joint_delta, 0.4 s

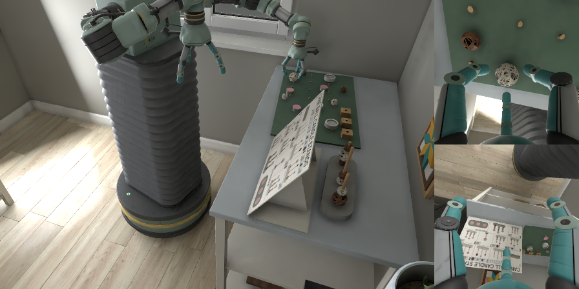R joints 105 37 -78 111 -119 133 119, 424 -157 371, 0 0 -100, 0 100 0, 142, tips 0 -82 147, 71 41 147, -71 41 147. L joints 72 68 -91 68 -114 83 -49, 464 573 54, 0 0 -100, 90 -43 0, 67, tips 0 41 147, 36 -21 147, -36 -21 147. Torso joints 395. Base. Camera 1034 -889 857, -45 62 -65, 81 59 0

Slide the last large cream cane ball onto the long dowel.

R500500500501500500500500 L477489504484510473505487t500492500i494503500m507504500 B500500500
